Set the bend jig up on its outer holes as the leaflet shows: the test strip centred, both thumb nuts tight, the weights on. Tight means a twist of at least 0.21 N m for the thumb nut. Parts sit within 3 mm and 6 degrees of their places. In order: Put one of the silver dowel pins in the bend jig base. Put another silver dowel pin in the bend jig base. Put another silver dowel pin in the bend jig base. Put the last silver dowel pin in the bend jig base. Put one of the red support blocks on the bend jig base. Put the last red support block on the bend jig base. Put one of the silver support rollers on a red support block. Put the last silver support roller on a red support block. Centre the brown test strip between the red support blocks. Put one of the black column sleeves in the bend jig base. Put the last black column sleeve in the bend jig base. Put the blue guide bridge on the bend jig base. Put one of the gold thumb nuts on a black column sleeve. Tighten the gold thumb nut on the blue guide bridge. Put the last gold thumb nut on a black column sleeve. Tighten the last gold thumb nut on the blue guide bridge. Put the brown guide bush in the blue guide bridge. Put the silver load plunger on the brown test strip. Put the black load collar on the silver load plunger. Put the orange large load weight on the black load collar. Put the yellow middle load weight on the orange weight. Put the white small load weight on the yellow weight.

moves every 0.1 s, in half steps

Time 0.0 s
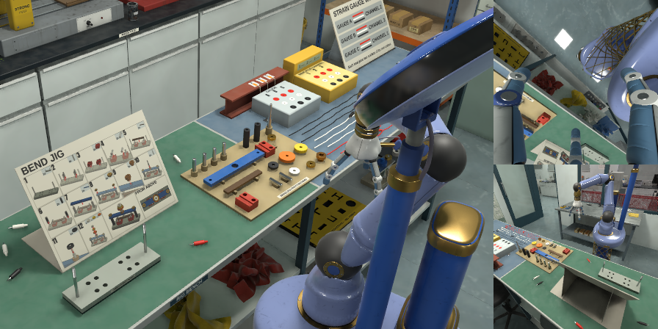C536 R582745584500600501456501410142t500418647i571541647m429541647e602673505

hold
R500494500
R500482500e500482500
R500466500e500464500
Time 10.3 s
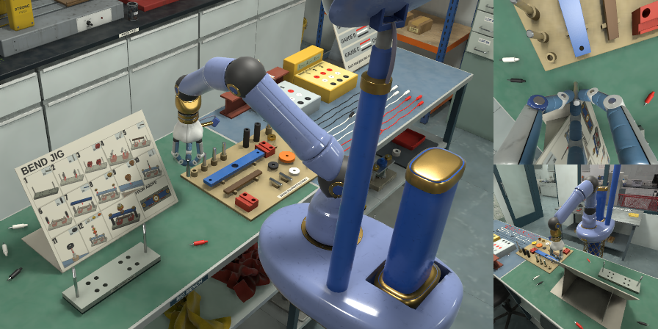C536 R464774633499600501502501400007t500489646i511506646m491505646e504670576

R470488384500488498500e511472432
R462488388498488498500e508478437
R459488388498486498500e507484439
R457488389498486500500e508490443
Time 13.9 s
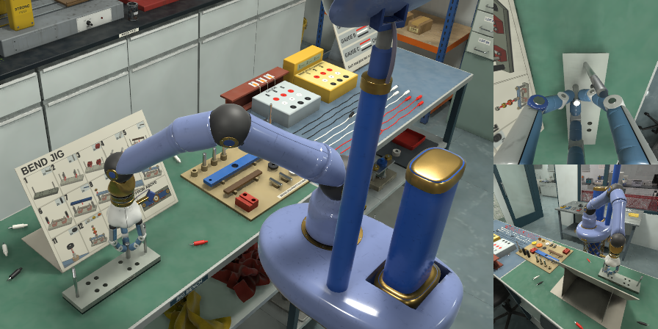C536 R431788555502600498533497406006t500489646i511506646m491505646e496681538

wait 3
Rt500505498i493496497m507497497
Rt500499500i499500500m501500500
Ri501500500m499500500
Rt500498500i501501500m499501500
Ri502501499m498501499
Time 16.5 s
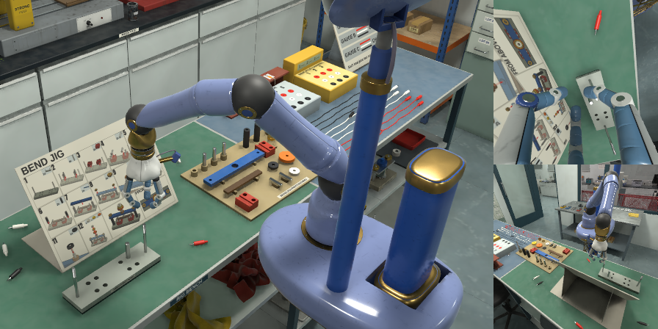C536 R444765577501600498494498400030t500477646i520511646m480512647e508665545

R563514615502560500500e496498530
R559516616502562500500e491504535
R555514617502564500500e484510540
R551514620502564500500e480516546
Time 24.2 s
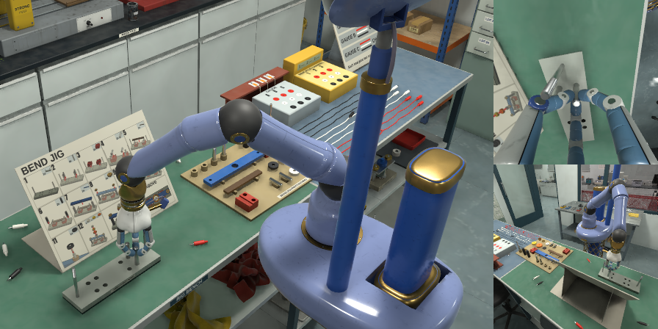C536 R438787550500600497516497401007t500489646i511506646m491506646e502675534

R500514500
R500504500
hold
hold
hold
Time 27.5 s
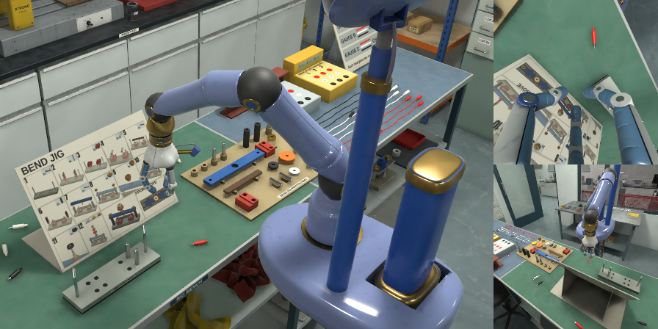C536 R453764589500600498462498408030t500477647i519511647m480512647e511662547

R541516612502546500500e480512539
R542518614502548500500e477516544
R542518614502548500500e476520546
R541516612502548500500e475524551
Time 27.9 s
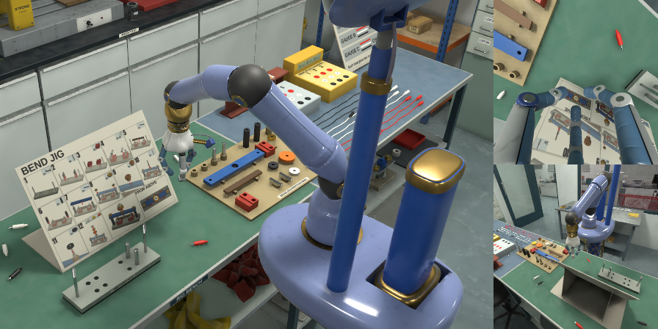C536 R461767610500600498435499424030t500477647i519511647m480512647e506665556

R542516614502546500500e475526555
R541516612502546500500e477530561
R541516612502544500500e480534564
R541516612502542500500e483538569
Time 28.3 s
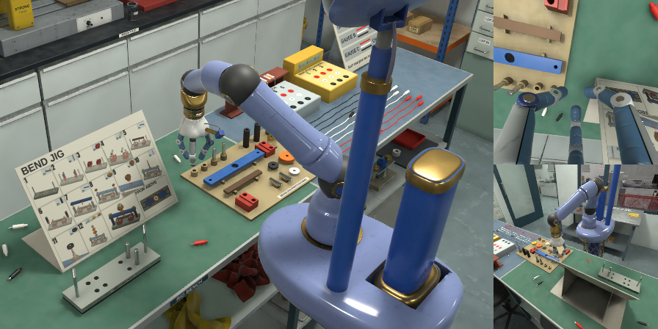C536 R471771638500600499411500454030t500477647i519511647m480512647e501672570

R541516612502538500500e488540572
R541516612502536502500e493542577
R539516610502532502500e499544578
R537516602502526502500e505544577
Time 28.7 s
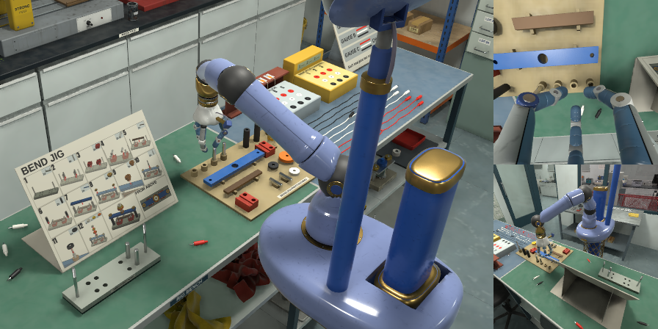C536 R478774659500600499403500476030t500477647i519511647m480512647e499682587

R529520582502520502500
R520528551502512502500
R508524525502506502500
R502512508
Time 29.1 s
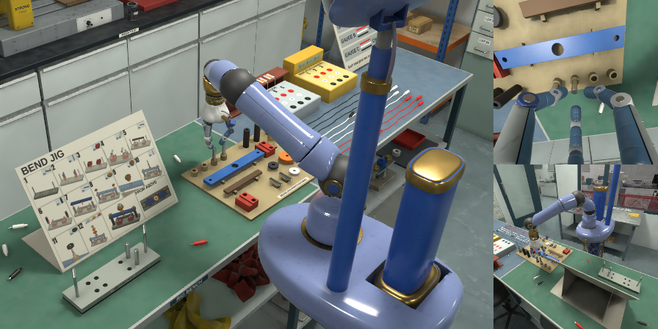C536 R483780672500600499401500486030t500477647i519511647m480512647e501689597

hold
hold
hold
hold
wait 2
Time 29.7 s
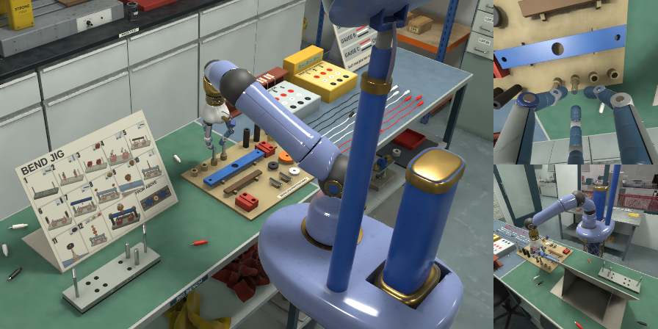C536 R483780672499600500401499486030t500477647i519511647m480512647e501689597

R500516502500500498500t500505500i496498500m504497500
R502534502
R502538502t500505500i496497500m504497500
R502530500t500505500i496497500m505497500
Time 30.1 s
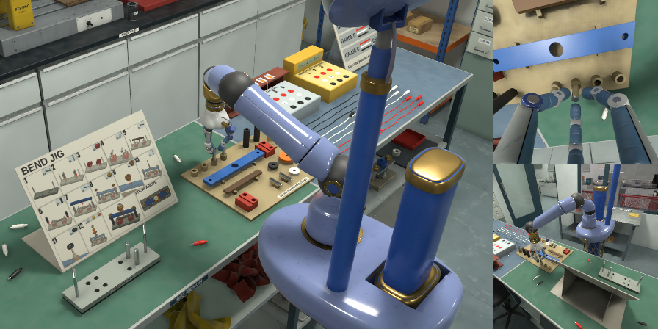C536 R483785672500600500401500486021t500482647i516510647m483509647e500691598

R500516498t500505500i496497500m505498500
Rt500505500i496498500m505498500
R500500500t500505500i495498500m505497500
Rt500505500i495498500m505497500
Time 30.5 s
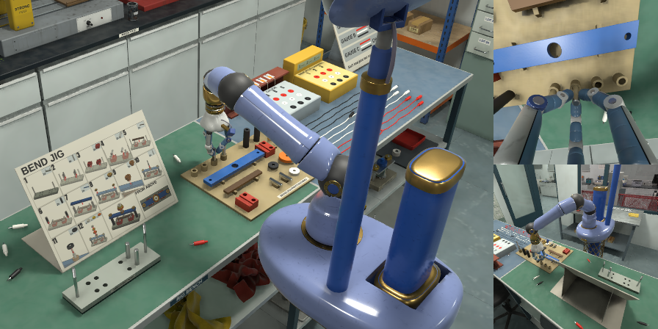C536 R483788672500600500401500486010t500488647i511507647m489507647e500692599

Rt500501500i495497500m501499500
Rt500503498i496497497m505497497
Rt500507496i491495494m510494494
Rt500511494i489494492m514492491
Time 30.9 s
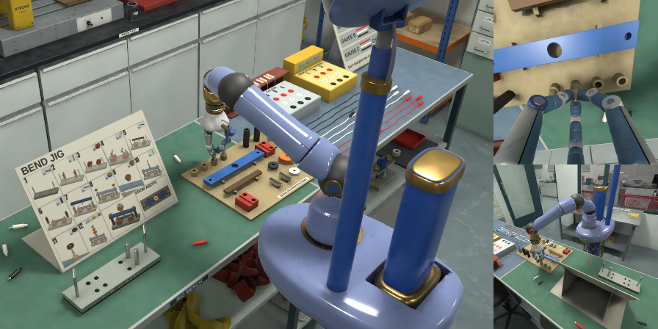C536 R483788672500600500401500486008t500488647i510506647m489506647e500692599

R500494500t500508496i491495495m510494494
R500472500
R499446496e503476485
R490428474500496500500i491495495e502460465
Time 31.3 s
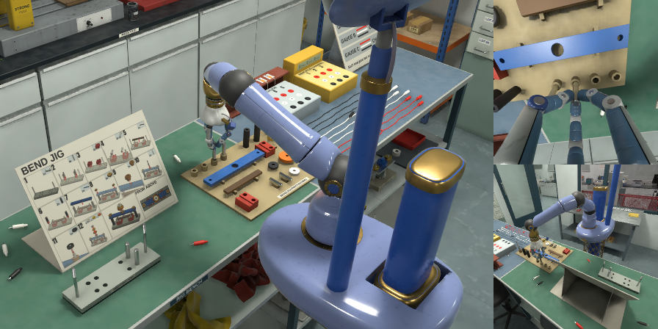C536 R483780671500600500401500486007t500489646i510506646m490506647e500690597

R478424448500490500500e502448446
R467448417500486500500t500509495i489494493m512493493e498448429
R460478396500484500500t500510495i488493493m513493492e494456417
R454494387498482498500i487493492m514492491e493464415
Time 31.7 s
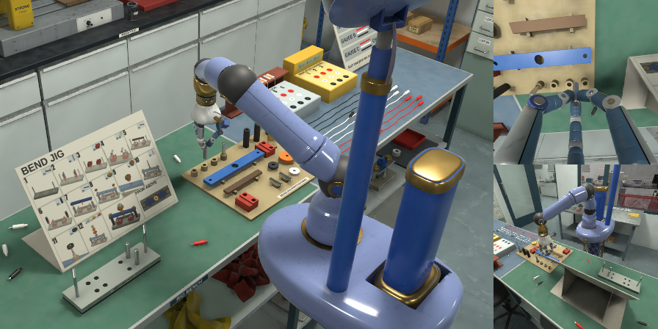C536 R475771653500600501403500475007t500489646i510506646m490506647e500679582

R454496385498480498500t500510495m514492492e499468420
R454496385498478498500e505470421
R454496385498476498500e508474424
R454496387500476500500e511478430
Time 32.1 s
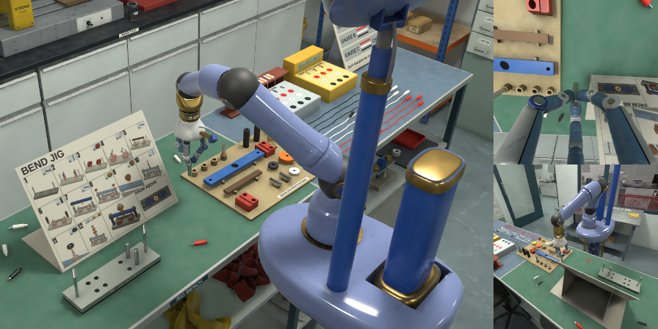C536 R465770628500600500409500459007t500489646i510506646m490506647e500672565

R452498388500474500500e511482432
R450496388498474498500e511488438
R448496389498474498500e510492444
R447496391498472500500e509498447
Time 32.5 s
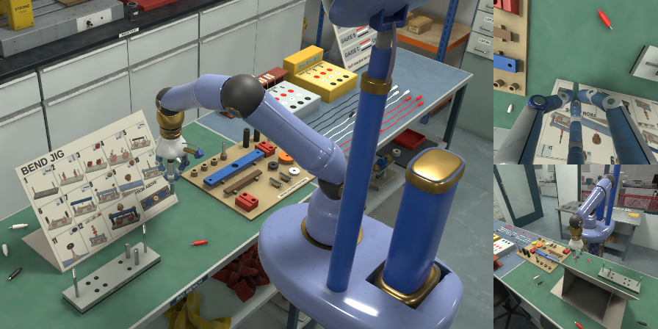C536 R456770607500600500417501445007t500489646i510506646m490506647e503669551

R445496391498472500500
R443496392500472500500
R441496392500472500500
R439496393498474500500e495518458
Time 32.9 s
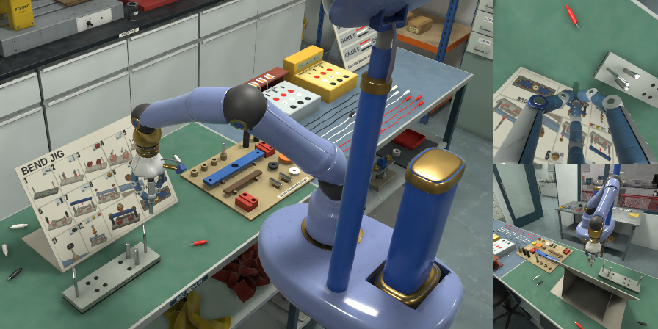C536 R442769580500600501432501427007t500489646i510506646m490506647e504670541

R437496395498474500500e491524459
R436496396498474500500e488528466
R436496396498476500500e485532471
R434496398500476500500e482538473
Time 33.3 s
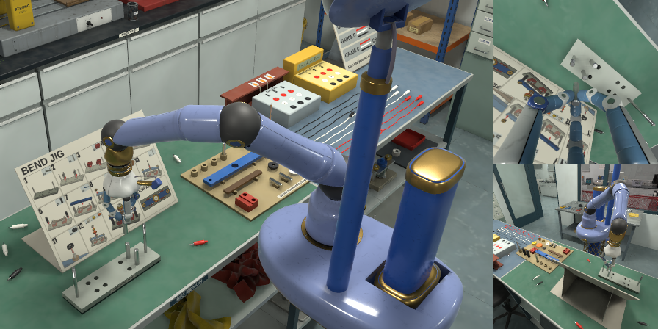C536 R428768558501600500447501415007t500489646i510506646m490506647e501676533

R434496398500478502500e478544476
R434502398498480502500e473552481
R436510400498482500500e468566487
R447538418498484500500
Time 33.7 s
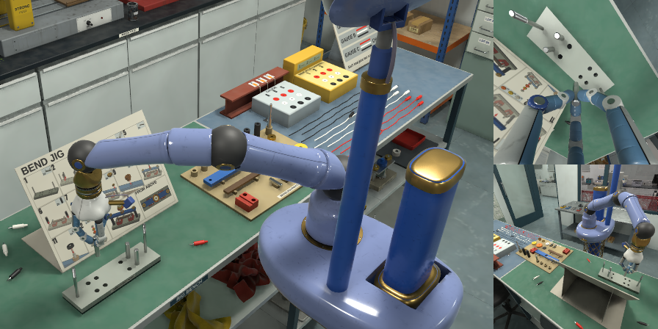C536 R415769536501600501460501408007t500489646i510506646m490506647e495689529

R462564439498486502500
R478566468498490502500
R491552488
R496528501
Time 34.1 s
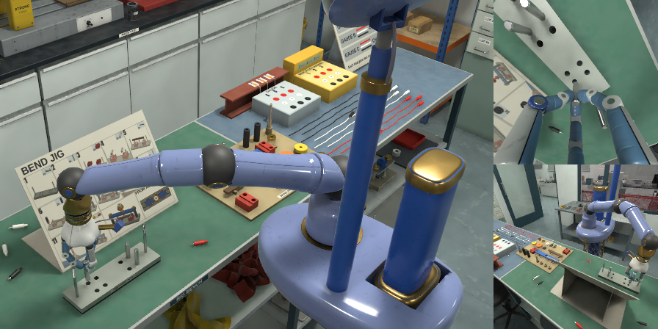C536 R411782530501600500465501406007t500489646i510506646m490506647e490700528

R498510502
hold
Ri488492493
hold
hold
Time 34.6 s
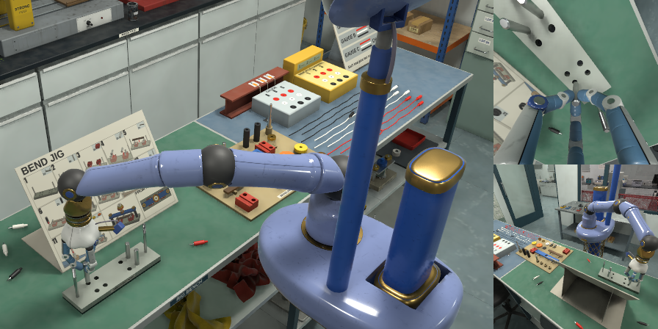C536 R411782530501600500465500406007t500489646i510506646m490506647e490701528

hold
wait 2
R501502504498500502500
R503506505497500503500
R503508505
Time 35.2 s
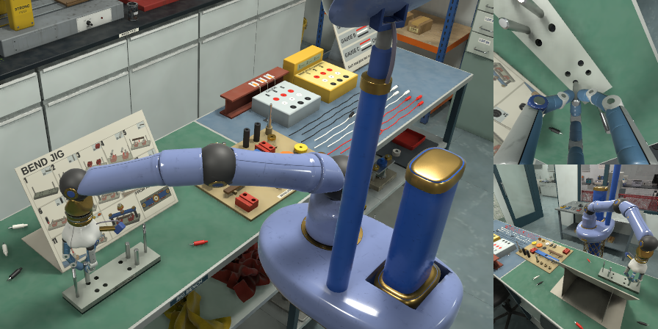C536 R411783530499600499465499406007t500489646i510505646m490506647e490700528

R500508502
R500510500
R500514500
R500518500
